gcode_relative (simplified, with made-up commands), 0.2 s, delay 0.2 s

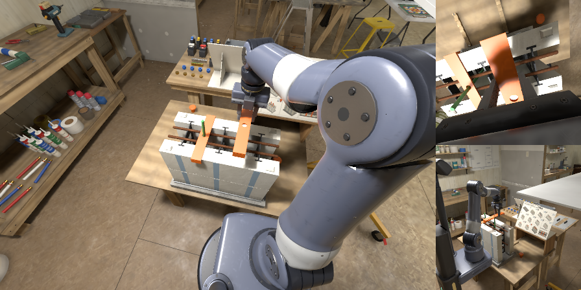R 449 167 457, 1 0 -100, -1 -100 0, 39. Base. Head 13 56. Camera 10 170 908, 55 12 -83, 22 -97 0

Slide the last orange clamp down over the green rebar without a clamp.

G91 G1 X-0.2 Y0.7 Z-4.6 A0.0 B0.0 C0.5 S0.0
